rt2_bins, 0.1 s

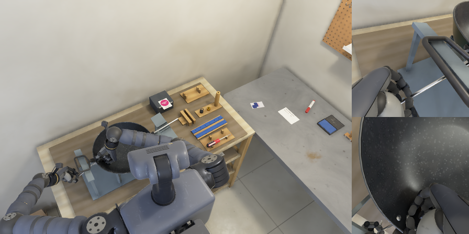R 532 117 166, 3 84 -53, 3 -54 -84, 0, tips 17 35 106, 19 54 107, 7 45 65, -10 42 58, -22 41 53. L 533 235 95, -37 -57 -73, -93 21 31, 0, tips 17 -41 105, 19 -56 107, 7 -45 63, -10 -43 56, -22 -41 51. Base. Camera -297 180 1478, 52 -33 -78, -51 -86 2

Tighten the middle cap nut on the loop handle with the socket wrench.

0 127 128 128 127 140 122 255 128 128 128 128 128 128 128 128 128 128 128 128 128 128 128 128 128 128 128 114 135 254 128 128 128 128 128 128 128 128 128 128 128 128 128 128 128 128 128 128
